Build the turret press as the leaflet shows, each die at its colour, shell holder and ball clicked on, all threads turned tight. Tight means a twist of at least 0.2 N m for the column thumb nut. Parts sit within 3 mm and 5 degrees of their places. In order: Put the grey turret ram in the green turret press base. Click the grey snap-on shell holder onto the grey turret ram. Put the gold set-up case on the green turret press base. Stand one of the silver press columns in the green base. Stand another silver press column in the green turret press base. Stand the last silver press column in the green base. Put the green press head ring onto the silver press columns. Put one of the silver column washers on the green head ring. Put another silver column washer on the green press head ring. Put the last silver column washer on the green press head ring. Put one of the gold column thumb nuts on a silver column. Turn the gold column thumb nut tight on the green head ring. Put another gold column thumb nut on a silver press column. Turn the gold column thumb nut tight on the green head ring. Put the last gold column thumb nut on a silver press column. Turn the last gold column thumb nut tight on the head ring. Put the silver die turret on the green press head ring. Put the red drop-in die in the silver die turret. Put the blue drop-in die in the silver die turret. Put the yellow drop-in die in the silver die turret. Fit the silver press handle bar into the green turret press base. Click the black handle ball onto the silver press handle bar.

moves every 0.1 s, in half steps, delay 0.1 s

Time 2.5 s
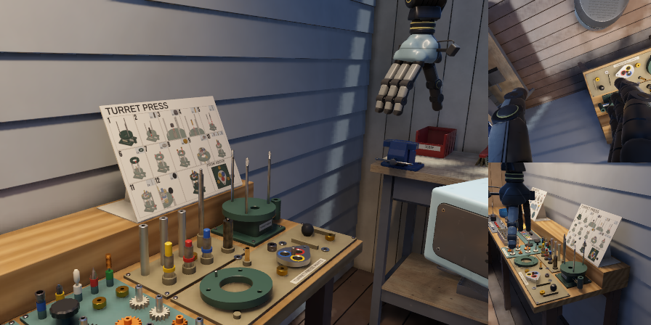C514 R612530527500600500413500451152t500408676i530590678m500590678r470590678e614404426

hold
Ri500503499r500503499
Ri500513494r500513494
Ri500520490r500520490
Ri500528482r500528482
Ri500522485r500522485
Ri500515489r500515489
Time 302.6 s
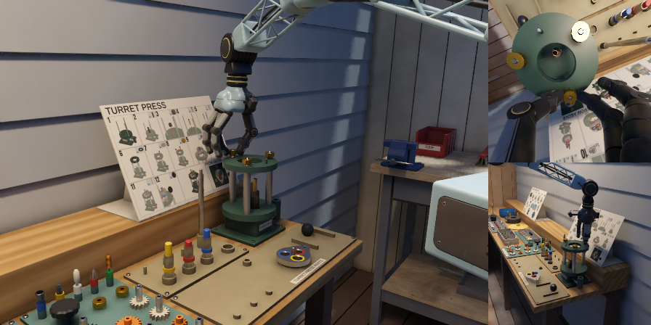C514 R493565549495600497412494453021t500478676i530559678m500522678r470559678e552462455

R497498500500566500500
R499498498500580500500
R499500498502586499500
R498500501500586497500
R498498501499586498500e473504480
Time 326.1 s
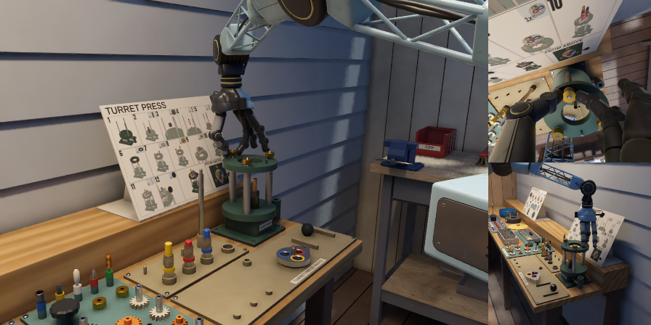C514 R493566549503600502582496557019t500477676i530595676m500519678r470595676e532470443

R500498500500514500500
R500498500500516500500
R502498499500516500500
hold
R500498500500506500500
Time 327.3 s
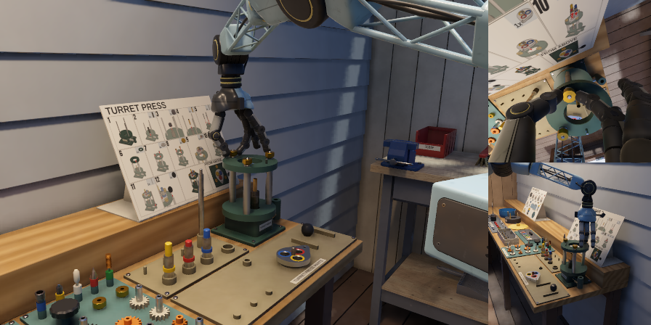C514 R493566549504600501588496547019t500477676i530595676m500520678r470595676e532471443

Rt500500498i500494502m500491496r500496501
Rt500488499i500493502m500506499
R500496500i500491503r500493502
Rt500489498i500492502m500506498r500493502
Rt500492500i500492502m500509500r500493502
Rt500497501i500494501m500507501r500494502
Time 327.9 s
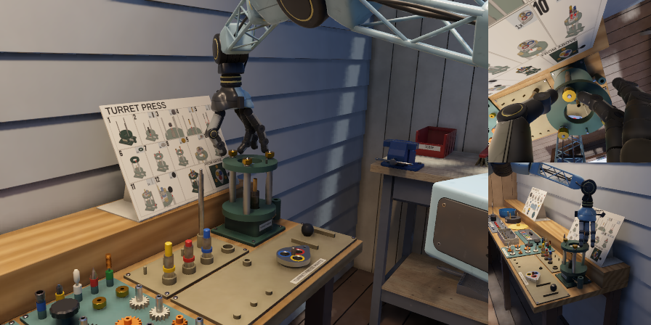C514 R493566549504600501588496547036t500465674i530585679m500525676r470587679e532471443

Rt500500502i500494501m500504502r500494501
Rt500502501i500494501
Ri500494501r500496500
Ri500495500r500496500
Ri500496500r500496500
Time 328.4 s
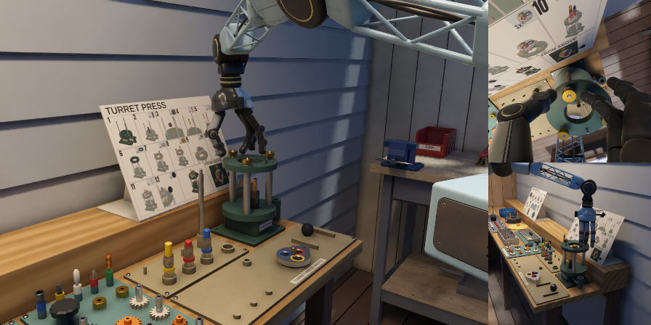C514 R493566549504600501588496547043t500464676i530575680m500530678r470578680e532471443

Ri500496500r500495500
R500500500500496500500i500496500r500495500
R500498500500478500500i500496500r500495500
R500496500502456499500i500496500r500495500
R500496500503434500500i500496499r500495500
R502498499500420500500i500496499r500495500e505480494
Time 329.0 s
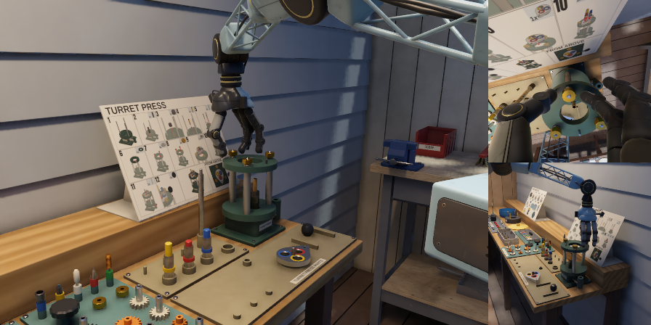C514 R493565549504600503576495565042t500465676i530569680m500530678r470570680e533470443

R502498499500416500500i500496499r500496499
R500500500500416500500i500495499r500496499
R500500500500420500500i500495499r500496499
R503500500500430500500i500495499r500495499
R501498502500450500500r500495499
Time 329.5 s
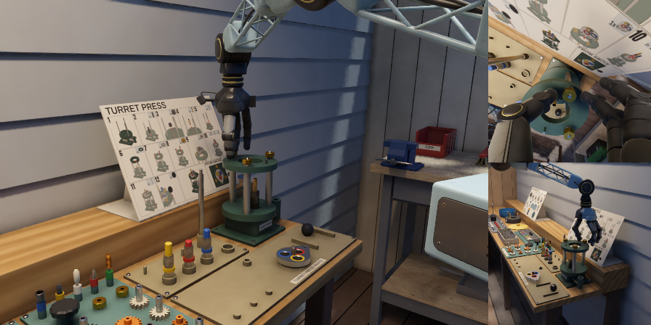C514 R493565549500600505509495599042t500465676i530561679m500530678r470563679e535464443

R499498498500476500500
hold
hold
hold
hold
hold
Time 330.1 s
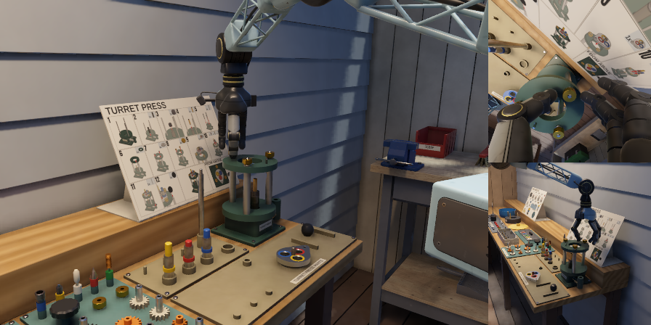C514 R493565549499600505493495600042t500465676i530559678m500530678r470559678e537463444

R501502502
hold
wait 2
R502498499t500501500i500523499m500499500r500523499
Rt500505500i500566479m500495500r500566479
hold
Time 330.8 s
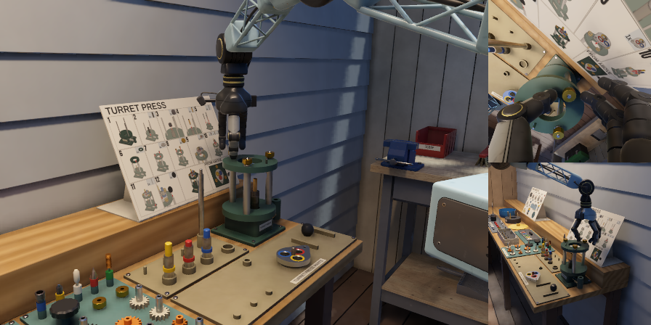C514 R493565549499600505493495600042t500465676i530563678m500530678r470563678e537463444

Rt500505500m500495500
Rt500505500m500495500
Rt500505500m500495500
R500500500t500505500m500495500
Rt500505500m500495500
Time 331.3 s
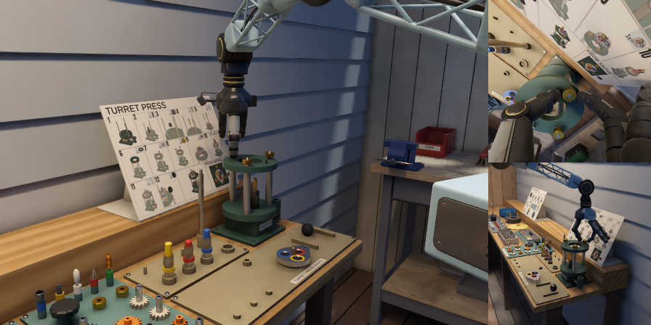C514 R493565549499600505493495600028t500471676i530623658m500523678r470623659e537463444

Rt500505500m500499500
Rt500500501m500499499
Rt500507497i500499500m500486495r500500499
Rt500515494i500496503m500473489r500497503
Rt500522490i500493506m500465483r500493506
R500500500500506500500t500521491i500493505r500492506
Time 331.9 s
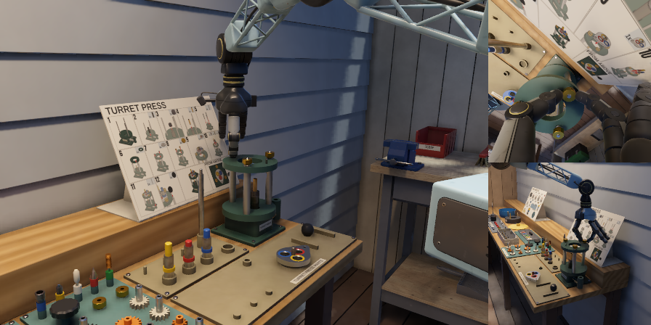C514 R493566549500600505493495600021t500476675i530619662m500520678r470620661e537463444

R502498499500512500500t500522491i500494504r500491506
R502498499500514500500i500495504r500493505
R500498500500514500500i500492505r500492505
R500498500500510500500i500492505r500492505
Ri500495503
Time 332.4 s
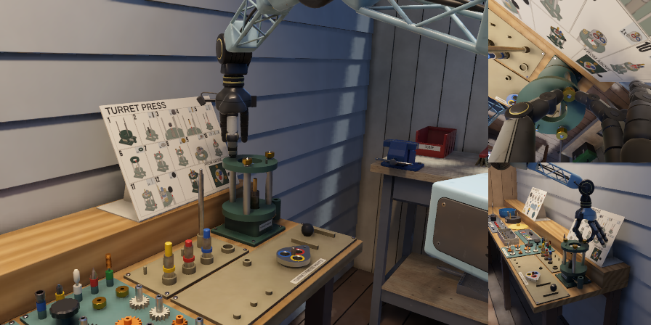C514 R493566549500600505502495600019t500477675i530610669m500519678r470610669e537463444

Ri500496502r500494503
Ri500496502r500495502
hold
R502498499500508500500i500496502r500495502
R502498499500514500500r500495502
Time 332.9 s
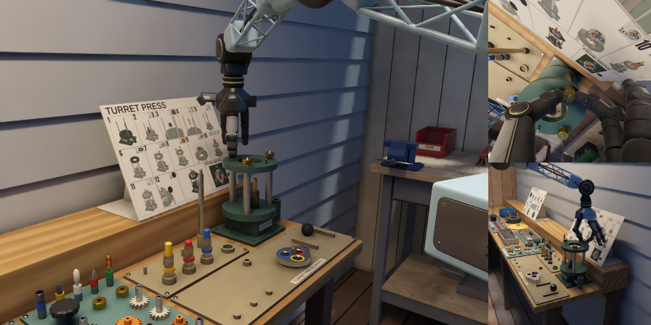C514 R493566549500600505504495600019t500477675i530601674m500519678r470599674e537463443

R499498498500518500500
R499498498500516500500i500497501
R500498500500510500500
hold
Ri500498501
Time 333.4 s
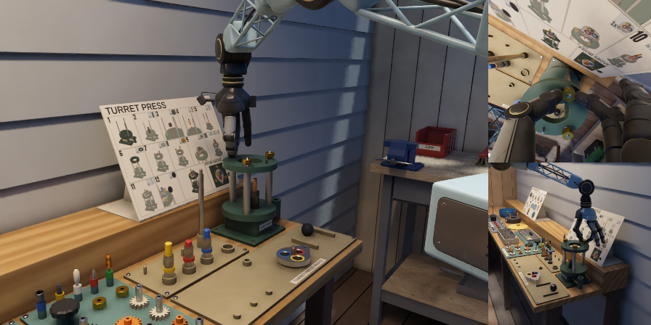C514 R493566549501600505514495599020t500476675i530595676m500520678r470595676e536464443

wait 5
R499498498
hold
hold
R500496500t500511496m500482493
Rt500499500m500499500
Rm500501500
R500496497
Rt500500499m500500499
R502496499m500500499
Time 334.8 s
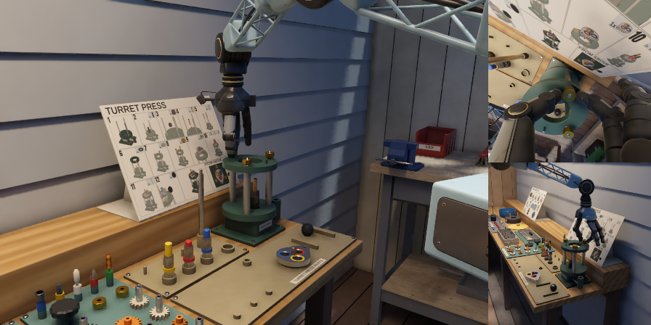C514 R493565549501600505515495599025t500475675i530595676m500523678r470595676e536463443

R501480502t500495500i500502499m500503499r500502499
R503462498t500493501i500515492m500507500r500514492
R515452479500490500500i500522487r500520489
R528454460501480502500t500497500i500522485r500518490
R539464442501470502500t500499500i500515489r500513491e507408445
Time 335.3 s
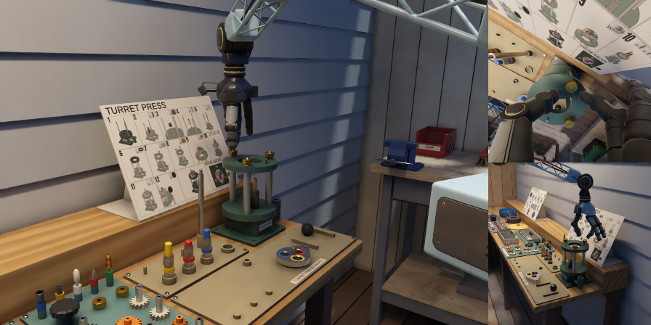C514 R494559547500600505512495599035t500470676i530607670m500528678r470606670e537458441

R548478430502464499500i500510492r500511491e512408442
R550490426500462497500r500509493e521412447
R552494425500462500500i500503497e530418453
R552498425500462500500r500503498e533426456
R552504425500464497500i500501499e536434461
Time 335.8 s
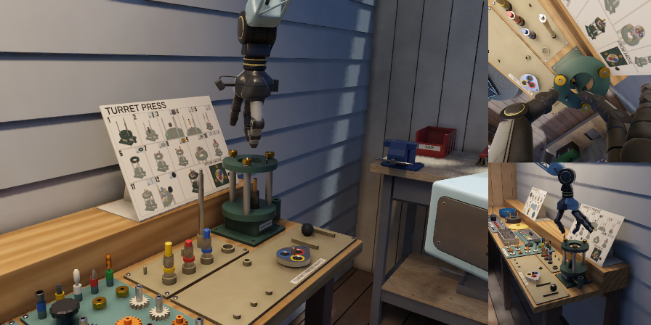C514 R508553527497600507477493597038t500469676i530623658m500530678r470625657e542433426

R550508426502464499500e539440469
R550514426500462500500
R552520425500462500500
R550528426500462500500
R550540426500464500500
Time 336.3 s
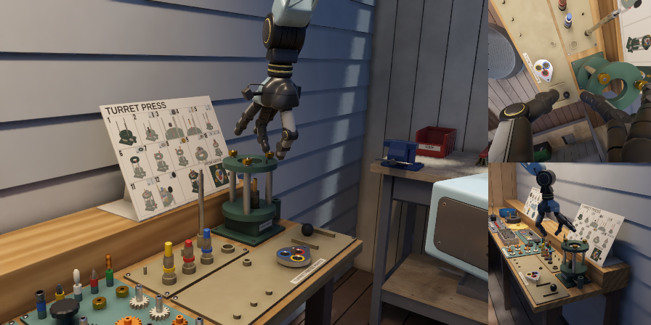C514 R521557507494600508444490583038t500469676i530624657m500530678r470624658e553417417

R550554429500464500500
R544572435500468500500
R537586448497474500500
R524598468497484500500
R513606483500492500500
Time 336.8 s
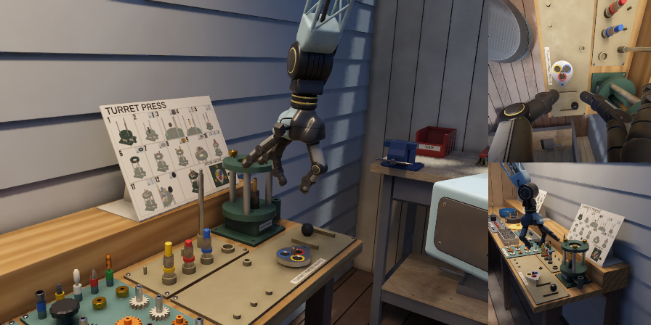C514 R532575490492600506423490563038t500469676i530624657m500530678r470624658e562413420

R504604492500496500500e480558557
R502594496e482558553
R500574500e490548544
R501554502e495536534
R500534500e498522521
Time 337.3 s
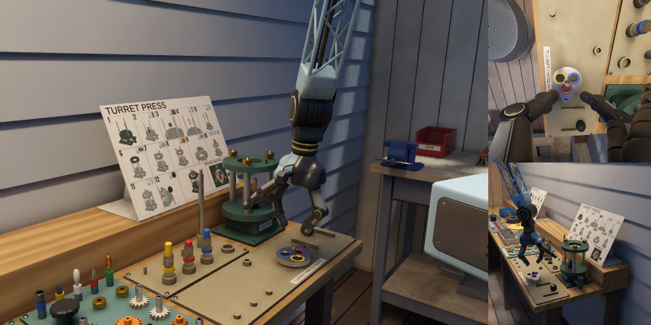C514 R533600489492600505421491561038t500469676i530624657m500530678r470624658e558427435

R502520499e499512513
R502510499e500506507
R500506500e501504504
R500504500e501504502
R500502500e501502502
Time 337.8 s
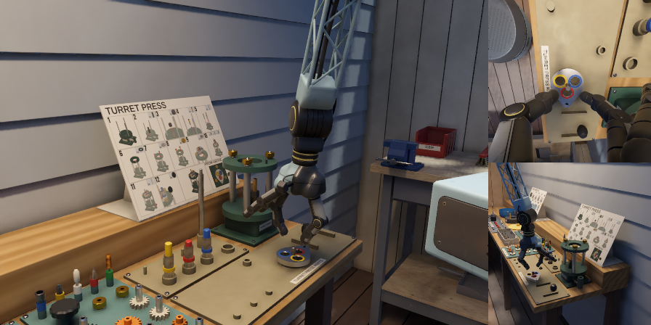C514 R533604488492600505421490561038t500469676i530624657m500530678r470624658e557431438

R500500500
hold
hold
hold
R500518500501500502500t500501500m500498500
R500534500t500504500m500495500
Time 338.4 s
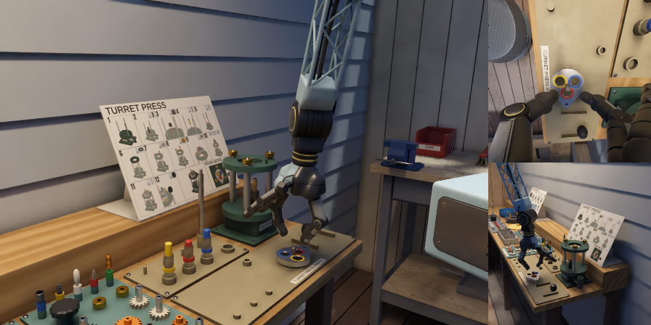C514 R533605489492600506421490561038t500469676i530624657m500530678r470624658e557432438

R500540500
R500532500t500504500m500495500
R500520500t500500501m500499500
R500512500t500504499i500498502m500492498r500499500
R500506500t500501500i500501500m500499500r500501499
